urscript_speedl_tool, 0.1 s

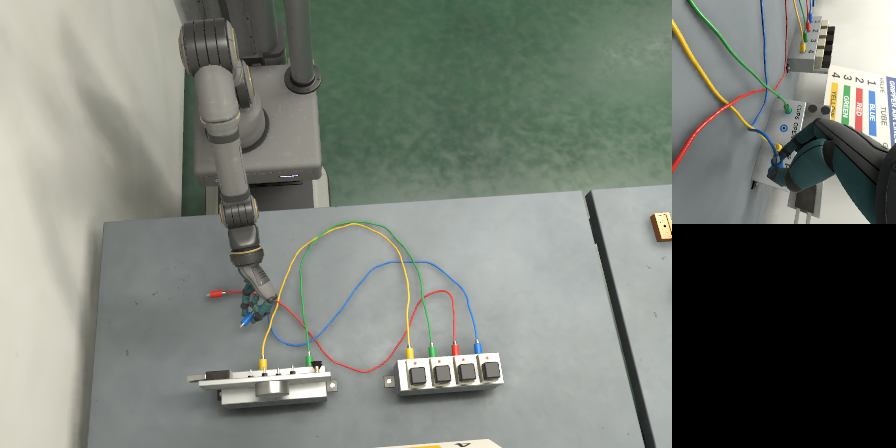R -170 1207 288, -41 68 -61, 80 -6 -60, 4, tips 13 28 104, 13 49 105, 6 38 53. Base. Camera 1282, 0 93 37, 100 0 0

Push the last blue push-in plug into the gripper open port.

speedl(in_tool([0.013, 0.103, 0.004, -0.56, 0.19, -0.73]), a=5)
rq_move(255)
set_thumb([0.000, 0.013, -0.011])
set_index([0.002, -0.010, -0.010])
set_middle([0.000, 0.000, 0.000])
set_base([0.000, 0.000, 0.00])
